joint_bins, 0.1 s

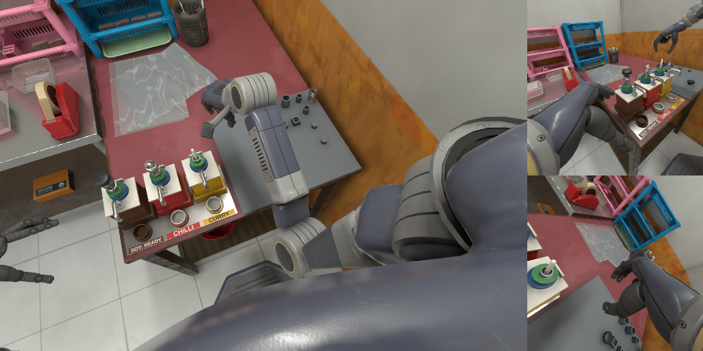R joints -45 23 40 98 -4 -72 -27, 541 -81 217, 17 -7 -98, 89 43 13, 51, tips 15 14 125, 24 80 126, 7 80 126, -10 40 66, -22 39 60. L joints 97 23 -45 80 79 -102 -50, 349 374 192, 4 -61 -79, -92 28 -26, 96, tips 15 12 123, 21 -106 124, 4 -106 125, -13 -107 122, -28 -104 102. Torso joints 698. Base. Head -22 64. Camera 90 -21 763, 41 -16 -90, -37 -93 0

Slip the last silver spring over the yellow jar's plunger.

134 131 136 122 130 131 114 136 128 128 128 128 128 128 128 128 128 128 128 128 128 128 128 128 128 128 127 128 128 127 255 128 128 128 128 128 128 128 128 128 128 128 128 128 128 128 129 128 128 128 128 128
